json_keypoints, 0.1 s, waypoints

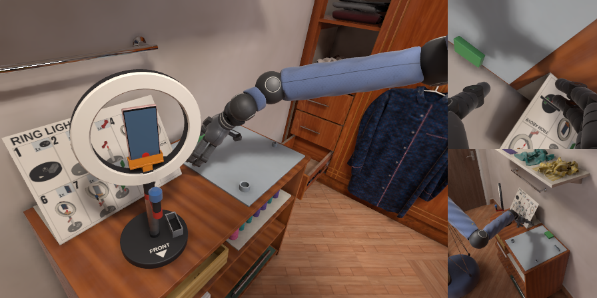R 790 -439 113, 63 -2 -77, -39 85 -34, 106, tips 0 -65 176, 15 64 178, -15 64 178. Base. Camera 305 154 617, 44 -70 -56, -82 -57 7
{"arm": {"points": [713.5, -436.9, 206.1, 814.3, -492.9, 134.8, 764.7, -385.0, 91.8], "thumb": [0.0, -65.0, 176.2], "index": [15.2, 63.7, 178.1], "middle": [-15.2, 63.9, 178.0]}, "base": [0.0, 0.0, 0.000]}

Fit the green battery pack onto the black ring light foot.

{"arm": {"points": [849.6, -574.1, 229.7, 889.0, -643.2, 119.8, 888.6, -516.8, 113.1], "thumb": [0.0, -65.2, 176.2], "index": [15.2, 64.0, 178.1], "middle": [-15.2, 63.6, 178.0]}}
